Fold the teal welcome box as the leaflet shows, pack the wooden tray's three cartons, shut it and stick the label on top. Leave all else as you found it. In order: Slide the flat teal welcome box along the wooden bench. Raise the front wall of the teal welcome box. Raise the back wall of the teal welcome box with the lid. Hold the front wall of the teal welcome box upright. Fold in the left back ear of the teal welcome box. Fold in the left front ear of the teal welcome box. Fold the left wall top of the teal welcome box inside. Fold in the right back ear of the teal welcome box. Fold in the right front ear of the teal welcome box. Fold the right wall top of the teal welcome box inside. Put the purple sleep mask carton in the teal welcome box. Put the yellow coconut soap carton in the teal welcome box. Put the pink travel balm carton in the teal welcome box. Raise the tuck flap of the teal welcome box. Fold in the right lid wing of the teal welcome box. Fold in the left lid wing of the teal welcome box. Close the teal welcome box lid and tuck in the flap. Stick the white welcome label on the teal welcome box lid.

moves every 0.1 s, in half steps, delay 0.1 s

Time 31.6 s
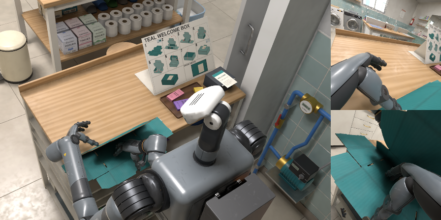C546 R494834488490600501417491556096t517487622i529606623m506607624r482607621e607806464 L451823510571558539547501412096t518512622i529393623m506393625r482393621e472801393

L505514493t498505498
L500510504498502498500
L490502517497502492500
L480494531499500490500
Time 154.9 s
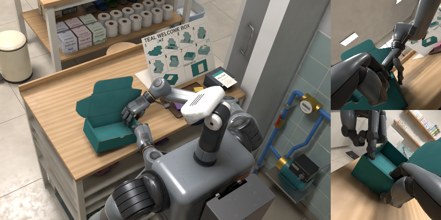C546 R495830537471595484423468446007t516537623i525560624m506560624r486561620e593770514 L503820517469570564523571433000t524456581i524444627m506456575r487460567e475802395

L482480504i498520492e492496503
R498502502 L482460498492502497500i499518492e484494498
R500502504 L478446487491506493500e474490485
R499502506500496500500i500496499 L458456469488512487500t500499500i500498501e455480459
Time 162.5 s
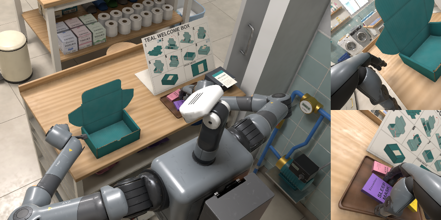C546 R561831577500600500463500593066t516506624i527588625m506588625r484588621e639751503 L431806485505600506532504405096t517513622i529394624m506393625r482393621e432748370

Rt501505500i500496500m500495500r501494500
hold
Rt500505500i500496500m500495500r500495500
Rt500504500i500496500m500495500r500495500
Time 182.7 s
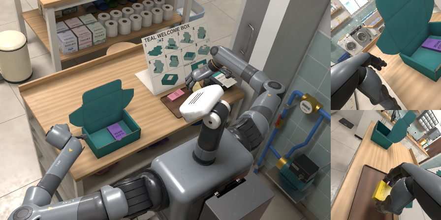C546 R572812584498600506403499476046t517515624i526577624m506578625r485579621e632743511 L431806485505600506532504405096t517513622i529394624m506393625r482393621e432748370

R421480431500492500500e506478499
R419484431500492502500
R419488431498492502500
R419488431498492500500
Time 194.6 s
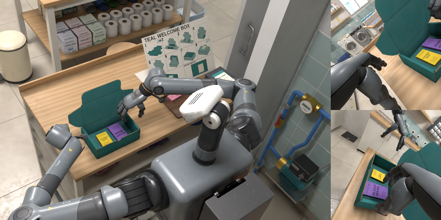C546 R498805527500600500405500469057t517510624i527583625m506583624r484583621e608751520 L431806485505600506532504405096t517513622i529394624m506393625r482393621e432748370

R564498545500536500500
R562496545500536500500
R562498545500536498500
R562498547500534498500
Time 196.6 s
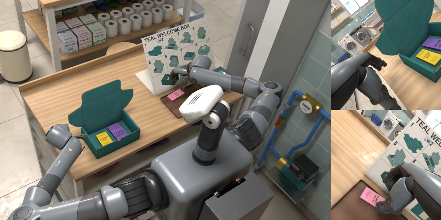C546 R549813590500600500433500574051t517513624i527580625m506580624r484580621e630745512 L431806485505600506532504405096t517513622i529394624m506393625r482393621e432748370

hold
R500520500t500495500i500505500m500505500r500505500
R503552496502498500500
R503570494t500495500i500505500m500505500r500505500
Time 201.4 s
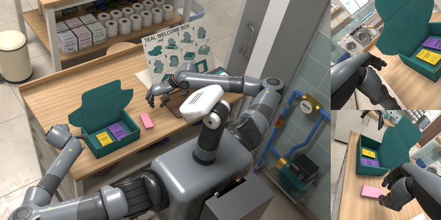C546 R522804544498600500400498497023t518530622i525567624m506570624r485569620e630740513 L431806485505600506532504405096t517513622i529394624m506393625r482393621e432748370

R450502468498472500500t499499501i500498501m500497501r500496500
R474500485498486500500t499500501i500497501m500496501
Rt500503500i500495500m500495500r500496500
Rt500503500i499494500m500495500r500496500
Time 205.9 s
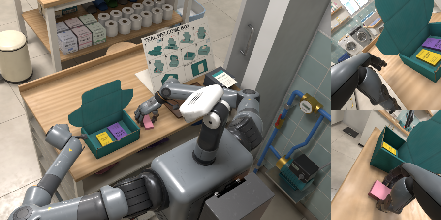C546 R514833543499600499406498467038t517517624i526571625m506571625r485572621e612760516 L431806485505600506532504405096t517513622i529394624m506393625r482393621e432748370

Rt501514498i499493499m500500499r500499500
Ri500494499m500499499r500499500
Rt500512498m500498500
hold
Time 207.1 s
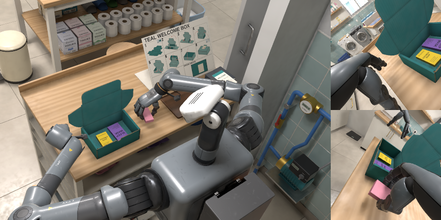C546 R512817540498600500408498461036t517518623i526570625m506571624r485570622e614754517 L431806485505600506532504405096t517513622i529394624m506393625r482393621e432748370

R447454460500482500500
R434472456500482500500
R428488456500484500500
R428500456498488500500
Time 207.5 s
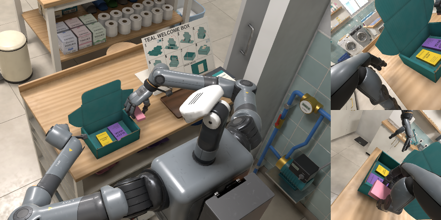C546 R502808533498600500413498450036t517518623i526570625m506571624r485570622e606752520 L431806485505600506532504405096t517513622i529394624m506393625r482393621e432748370

R430510458498492500500
R437528465500494500500e441514499
R448540470
R470528484t500510499r500497499
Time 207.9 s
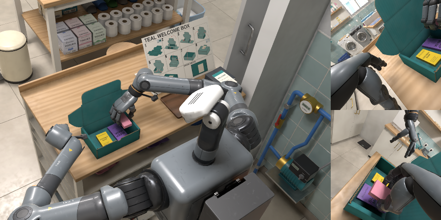C546 R486812523499600499417499444036t517518623i526570625m506571624r485570622e593756521 L431806485505600506532504405096t517513622i529394624m506393625r482393621e432748370

R491510493
hold
hold
hold
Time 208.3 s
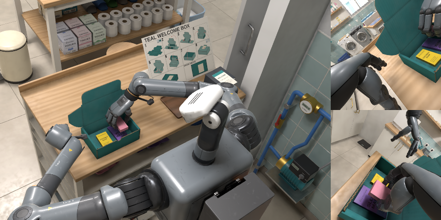C546 R483814522499600499417498444036t517518624i526569625m506570624r485570621e589757520 L431806485505600506532504405096t517513622i529394624m506393625r482393621e432748370

hold
R500530500
R500558500
R500562500
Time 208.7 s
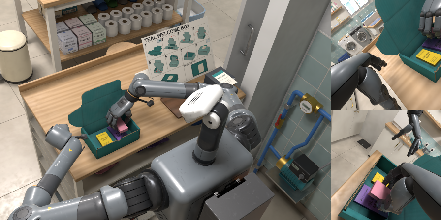C546 R484819522499600499417498444036t517518624i526569625m506570624r485570621e589758520 L431806485505600506532504405096t517513622i529394624m506393625r482393621e432748370

R500546502
R502536500
R500528500
R500516500
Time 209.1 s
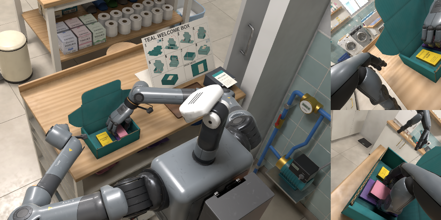C546 R484828522499600499417498444036t517518624i526569625m506570624r485570621e587763518 L431806485505600506532504405096t517513622i529394624m506393625r482393621e432748370

Ri500495499
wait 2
Rt500505500i500497500m500499500r500499500
Rt500499500i500499500m500499500r500499500
Ri500501500m500501500r500501500
Rt500499500i500502500m500502500r500502500
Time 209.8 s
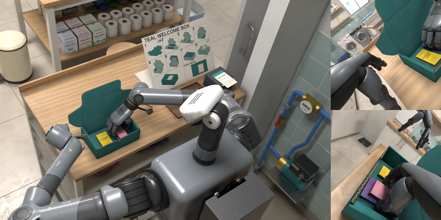C546 R483829522498600499417498444038t517516624i526570625m506570625r485570621e587764517 L431806485505600506532504405096t517513622i529394624m506393625r482393621e432748370

Rt500499500i500503500m500503500r500503500
Rt500498500i500503500m500504500r500503500
Rt500495500i501509500m500507500r499508500
Rt500497500
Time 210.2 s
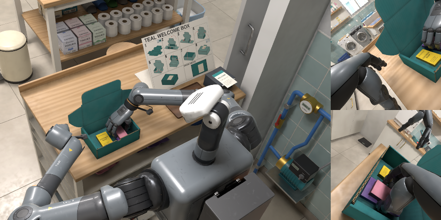C546 R484830522499600499417498444043t517515624i526573625m506574625r485573621e587764517 L431806485505600506532504405096t517513622i529394624m506393625r482393621e432748370

Rt500500499i500505500
Rt500502500
R500480500t500502500
R500444500
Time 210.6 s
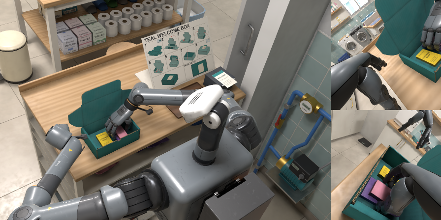C546 R484829522499600499417498444049t517514624i527579625m506579625r485579621e587764517 L431806485505600506532504405096t517513622i529394624m506393625r482393621e432748370

R500416500e512460517
R500406498500502500500
R501410496498510502500t500501500i500499500m500499500r500499500
R501420490496522502500
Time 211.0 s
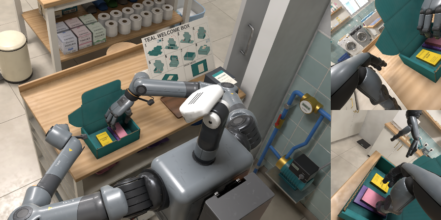C546 R483812522498600499416498445049t517514624i527579625m506579625r485579621e589757520 L431806485505600506532504405096t517513622i529394624m506393625r482393621e432748370

R501436490495532505500t500502500i500498500r500498500
R501450488495536507500t500508499i500496499m500498499
R503460488495536507500t500503500i500498500m500499500
R501466488495536507500t501508499i500495500m500497500
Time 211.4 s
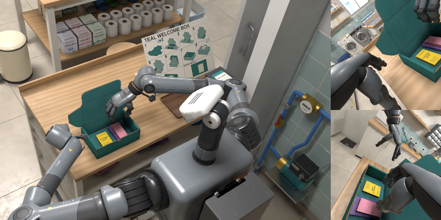C546 R484799519494600497406493466042t517519623i526576625m506577624r485578621e596753521 L431806485505600506532504405096t517513622i529394624m506393625r482393621e432748370

R499468490495536507500t500498500i500500501m500499500r500499500
R499466490497536508500i500501500m500499500
R499466490499536508500t500497500i500501499m500499500r500498500e522496497
R499464490499536508500i500500499
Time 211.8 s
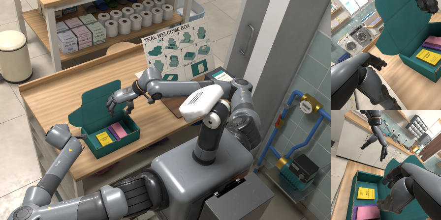C546 R483792517487599497401487492041t517519623i526576625m506576624r485577621e602752521 L431806485506600506532504405096t517513622i529394624m506393625r482393621e432748370

R497460492499536508500t500501500i500498500m500501500r500498500
R495454495499536510500t500507499i500495500m500499500
R494450497501534510500t500501500i500501500m500500501r500498500
R494446499501534510500t500508499i500497499m500496499
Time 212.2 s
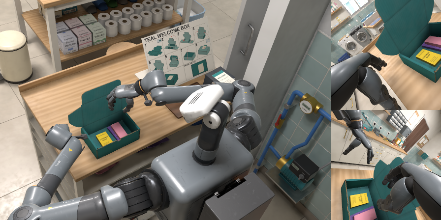C546 R482782516480598500404481519036t517522623i526573624m506575624r485575621e605753520 L431806485505600506532504405096t517513622i529394624m506393625r482393621e432748370

R492442501503536512500t500499501i500500501m500498500r500498500
R490442503505536511500t500503500i500497500
R490446503505534509500t501509498i499494499m500497499r500498500
R488450503505534507500t500499500i500499500m500499500
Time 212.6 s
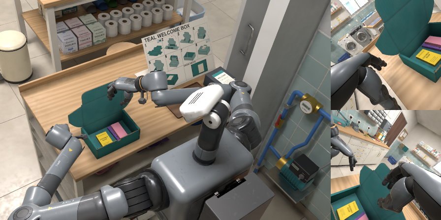C546 R480770517474596509414472542032t517524623i526572625m506573624r485573621e601754520 L431806485505600506532504405096t517513622i529394624m506393625r482393621e432748370

R483458508505536507500t500498500r500498500
R478470515505536509500t499494502i500502501m500499501e450496504
R466486532507532507500t500499500m500501500e446494503
R449496557507530505500t500505500i500497500m500499500e437496500
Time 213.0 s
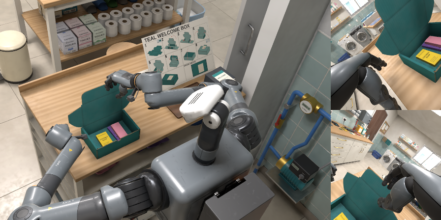C546 R476762520472594520429466562032t517523623i526571625m506571624r485571621e592754521 L431806485505600506532504405096t517513622i529394624m506393625r482393621e432748370

R443510563504524503500t500501500i500499500r500498500e441500495
R452526554502514502500t500507499i500495499m500497500e457504493
R470538536t500500501i500498500m500498500r500497500e483512494
R488548518t500503500i500497500m500499500e497518494
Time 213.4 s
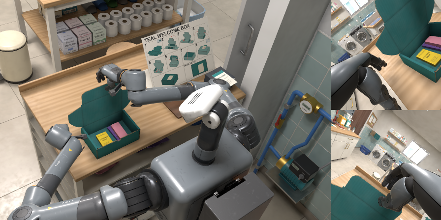C546 R465765532474593526440463571025t517528623i525568624m506570624r485569621e580754521 L431806485505600506532504405096t517513622i529394624m506393625r482393621e432748370

R499540506t501512497i499492498m500497499
R500522500t500501500i500499500m500499500
Rt500496500i500502500m500498500
Rt499492502m500499501
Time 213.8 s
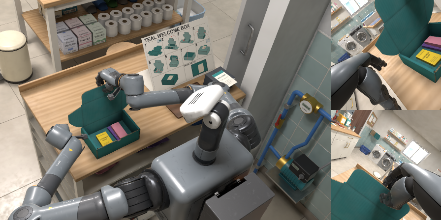C546 R464772533473593526440463570014t517535622i525562623m506568624r486568621e580757520 L431806485505600506532504405096t517513622i529394624m506393625r482393621e432748370

hold
R503502496502502498500
R504508487507504491500
R502508486509504491500t500507500i500496501m500495500r500494500
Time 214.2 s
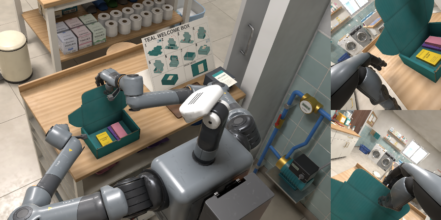C546 R464772533474593527440463571024t517527624i525567624m506567625r486568621e580757520 L431806485505600506532504405096t517513622i529394624m506393625r482393621e432748370

R501504492
Ri500495500m500494500r501494500
Rt500506500i499493500m500494500r501494500
Rt500505500i499493500m500494500r501494500
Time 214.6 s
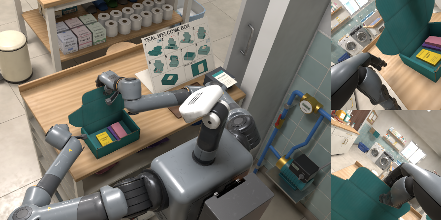C546 R465773531478593531440462570013t517533624i525563625m506562625r486561621e578756519 L431806485505600506532504405096t517513622i529394624m506393625r482393621e432748370

Rt500505500i499494500m500494500r501494500
Rt500506499i499492499m500494499r501494500
Ri500495499m500497499r500495500
Rt501506498i500495498m500499499r500495499
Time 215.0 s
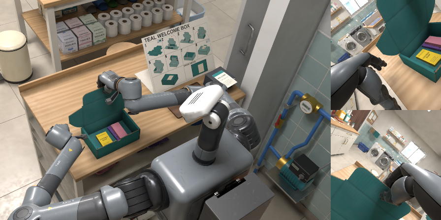C546 R465773531478593531440462570001t516538624i524556625m506555625r487554622e578756519 L431806485505600506532504405096t517513622i529394624m506393625r482393621e432748370

Rt502512495i500494497m500498498r500497499
Rt502517493i499492496m500497498r500496498
Rt502516494
Ri499491497
Rr500497499
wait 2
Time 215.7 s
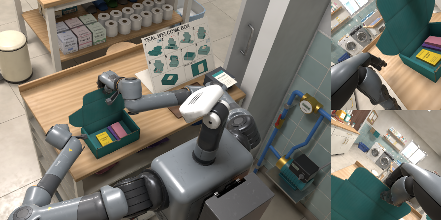C546 R465773531478593531439462570000t516539623i524554625m506554624r487553622e578756519 L431806485505600506532504405096t517513622i529394624m506393625r482393621e432748370

R507500489511500509500
R514502480522500515500
R519506475528500519500
R519508475529500521500
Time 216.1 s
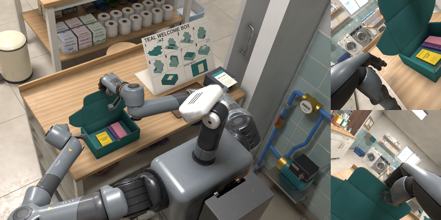C546 R467773529472587540443451566000t516539623i524555625m506554624r487553622e580759519 L431806485506600506532504405096t517513622i529394624m506393625r482393621e432748370

R515510476529500521500e521520493
R514512480528500519500e517516494
R514514480528500519500r500496498e515518492
R514518480528500519500e513522490
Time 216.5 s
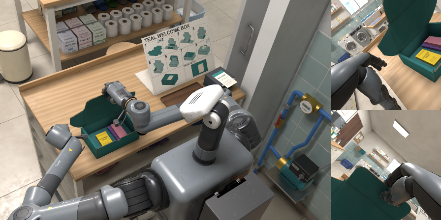C546 R469774525461574555450433555000t516539623i524555625m506554624r487553622e585763518 L431806485505600506532504405096t517513622i529394624m506393625r482393621e432748370

R512524482528500519500e509522491
R510528485528500519500e505522489
R508534487527500519500e503522488
R507538491527500519500e499522488
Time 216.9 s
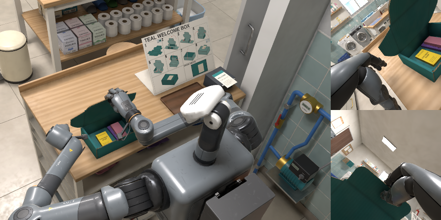C546 R473777520450552570463415537000t516540623i524555625m506555624r487554622e587767516 L432806485505600506532504405096t517513622i529394624m506393625r482393621e432748370

R505544493527502519500e492524487
R504546498527502519500e486524486
R500548500526500517500t503512496i499489496m500496499e482520486
R500546502526500517500t502509497i499492497m500497499r500497499
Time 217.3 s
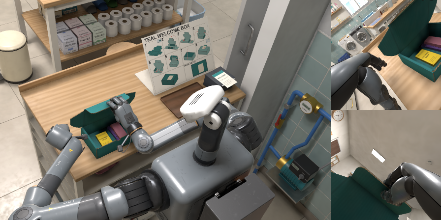C546 R474783518444528578477404518000t516541623i524556625m506555624r487553621e586772513 L431806485505600506532504405096t517513622i529394624m506393625r482393621e432748370

R504536498518500512500t501503499i500497499m500499500r500499500
R505528495509500505500t500501500i500501500m500501500r500501500
R504528498506500503500t500500499i500501500m500502500r500502500
R500532504506502503500t500502500i500499500m500500499r500501500
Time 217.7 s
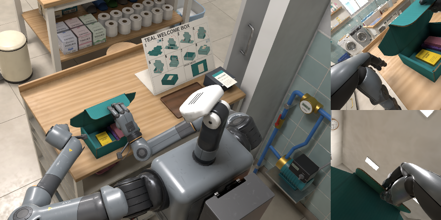C546 R475789517442514580485401506002t517539623i524558626m506556624r487554621e584775511 L431806485505600506532504405096t517513622i529394624m506393625r482393621e432748370

R495536509504502503500t500500499i500499499m500500499r500501500
R494536513t500498499i500500499m500501499r500503500
R492536515t500492499i501507498m500506499r499511499
R492534515t500496500i500500498m500500499r499507499
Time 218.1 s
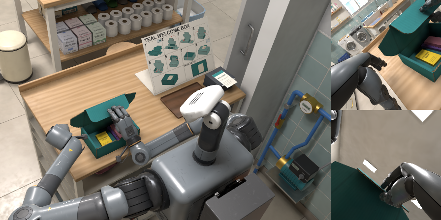C546 R475795518442509581488401502011t517536623i525563626m506562625r487557622e581778508 L431806485505600506532504405096t517513622i529394624m506393625r482393621e432748370

R495522509493502495500t500491500i500503498m500503499r499508500
R500506502489502491500t500494501i500502499m500502499
R506488497487500490500t500492501i501507499m500507499r499507500
R509476495484500488500t500496500i500504499m500504498r500504500e522484515
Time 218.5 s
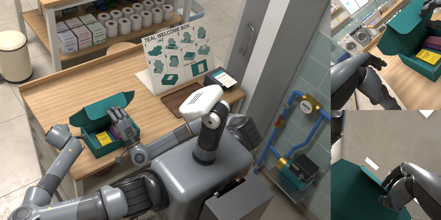C546 R474798518442513581485401506023t517528623i525567624m506568625r486566621e582779507 L431806485505600506532504405096t517513622i529394624m506393625r482393621e432748370

R507470493482502488500t500495500i501505499m500506499r500505500e520480518
R503468496482502488500i500503500m500502501r500503500
R502468500480500486500t500497500i500503500m500500501r500503500
R500468502480500486500t500497500i500502500m500500501r500503500
